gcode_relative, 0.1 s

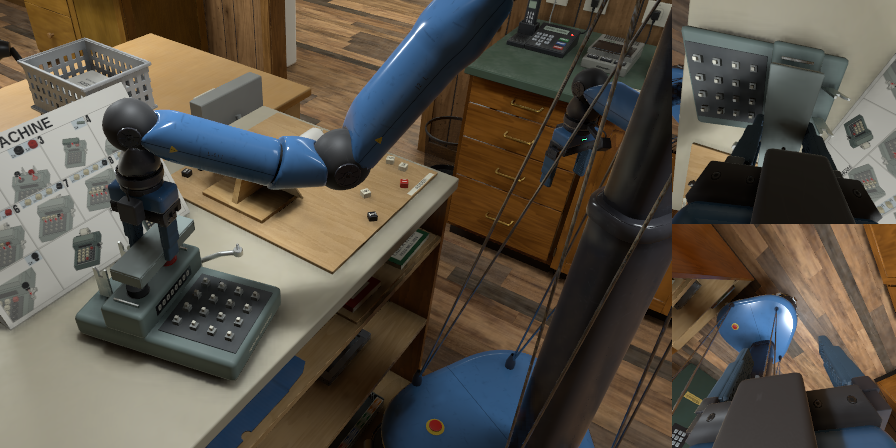R 210 -214 876, 0 0 -100, 0 -100 0, 94. L 226 720 993, 1 1 -100, 74 67 2, 54. Base. Camera -570 818 1636, 69 -38 -62, -46 -89 3

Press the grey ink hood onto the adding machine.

T2 G91 G1 X-0.2 Y1.6 Z-4.5 A0.0 B0.0 C0.0 S44.4
